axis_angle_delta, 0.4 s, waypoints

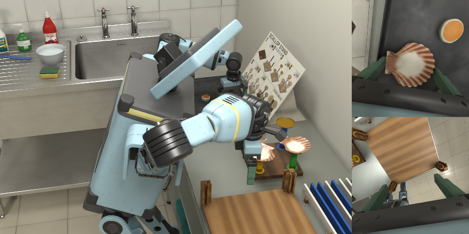R 333 -274 1190, 0 0 -100, 0 -100 0, 110. L 363 547 922, 0 0 -100, -95 -30 0, 110. Base. Camera 154 -1362 2092, -3 83 -55, 100 2 -1

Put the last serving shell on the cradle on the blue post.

left position: 0.0 0.0 -0.1; rotation: 0.03 0.03 1.00 0.5; gripper: 10.3
base: 0.0 0.0 0.0
